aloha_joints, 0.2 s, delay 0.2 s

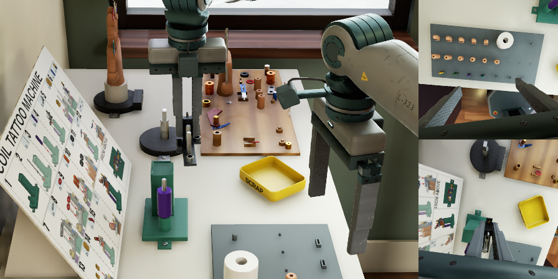R joints 70 26 -67 88 71 -103 156, 664 -145 150, 0 -1 -100, -98 17 0, 17. L joints 73 42 -73 118 81 -101 73, 528 196 177, 0 0 -100, 0 -100 0, 128. Torso joints 753. Base. Camera 914 925 767, -23 -83 -50, -97 25 1
[1.275, 0.734, -1.267, 2.063, 1.421, -1.763, 1.282, 1.00, 1.230, 0.457, -1.170, 1.532, 1.245, -1.797, 2.722, 0.14, 0.753, 0.000, 0.000, 0.000]

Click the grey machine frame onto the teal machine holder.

[1.275, 0.734, -1.267, 2.065, 1.421, -1.763, 1.284, 1.00, 1.280, 0.331, -1.179, 1.308, 1.214, -1.769, 2.686, 0.00, 0.754, 0.000, 0.000, 0.000]
